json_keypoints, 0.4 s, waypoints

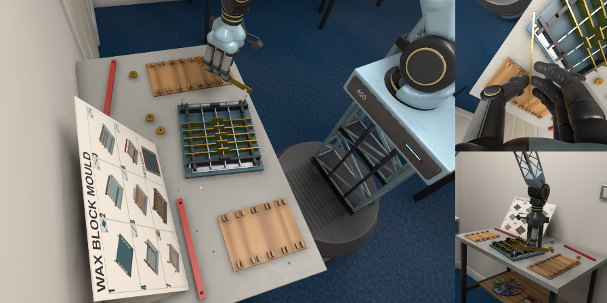R 444 -363 910, 4 2 -100, 87 49 4, 0, tips 0 -14 176, 30 14 178, 0 8 176, -30 14 178. Camera 836 243 1610, -32 -40 -86, -88 46 11
{"arm": {"points": [439.3, -365.4, 1029.8, 435.6, -368.2, 909.5, 453.0, -358.5, 910.4], "thumb": [0.0, -13.6, 175.8], "index": [30.3, 13.6, 178.1], "middle": [0.0, 7.6, 175.9], "ring": [-30.3, 13.6, 178.1]}}

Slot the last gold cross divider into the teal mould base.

{"arm": {"points": [487.2, -302.0, 1030.2, 485.1, -305.2, 909.8, 496.0, -288.5, 910.8], "thumb": [0.0, -6.4, 172.9], "index": [30.3, 13.1, 178.1], "middle": [0.0, -4.0, 170.2], "ring": [-30.3, 13.8, 178.2]}}
